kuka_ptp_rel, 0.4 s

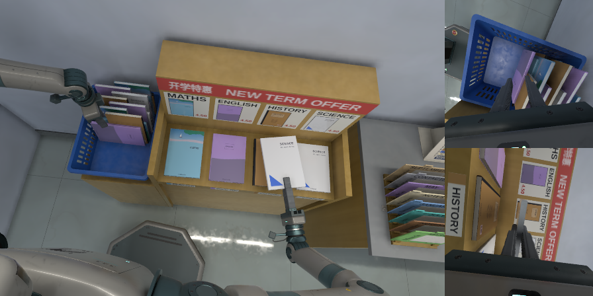R joints 24 70 -95 87 79 68 79, 498 -485 228, 95 31 1, -1 0 100, 12. L joints 90 41 -123 102 82 -57 8, 568 262 240, 0 0 -100, 82 57 0, 33. Torso joints 870. Base. Camera 194 -207 1248, 35 -1 -94, 21 -97 9

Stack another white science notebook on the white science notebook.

R: PTP_REL {A1 3.49, A2 2.00, A3 0.96, A4 -8.22, A5 2.47, A6 -11.48, A7 9.12}
R: GRIP(0.4)
L: PTP_REL {A1 -0.08, A2 -0.02, A3 -0.02, A4 -0.09, A5 -0.02, A6 0.07, A7 -0.04}
